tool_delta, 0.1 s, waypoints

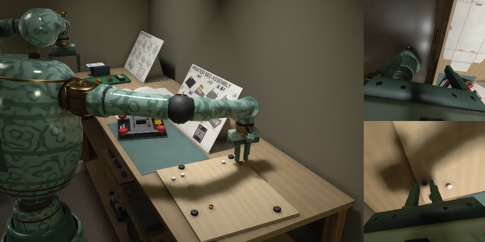R 234 685 1179, 0 100 1, -95 0 -32, 26. L -561 481 1671, 0 100 0, 94 0 34, 110. Base. Camera 720, 0 41 91, 100 -1 0

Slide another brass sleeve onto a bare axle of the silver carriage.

R500500508501501500501 L501500500501500500500 B500500500
